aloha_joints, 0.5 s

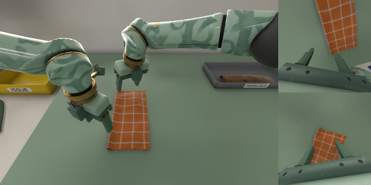R joints 117 4 -111 73 -93 73 12, 584 43 943, 16 20 -97, 53 -84 -8, 70. L joints 130 35 -117 124 -97 77 29, 412 122 941, 1 -7 -100, -49 -87 6, 70. Torso joints 247. Base. Head 0 44. Camera 188 0 1285, 72 0 -69, 0 -100 0
[2.276, 0.619, -2.046, 2.167, -1.696, 1.350, 0.511, 0.64, 2.050, 0.076, -1.932, 1.271, -1.619, 1.281, 0.211, 0.64, 0.247, 0.000, 0.000, 0.000, 0.000, 0.767]

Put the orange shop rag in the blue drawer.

[2.261, 0.650, -2.039, 2.096, -1.667, 1.321, 0.073, 0.64, 2.029, 0.293, -1.878, 1.510, -1.604, 1.171, -0.077, 0.64, 0.247, 0.000, 0.000, 0.000, -0.001, 0.769]
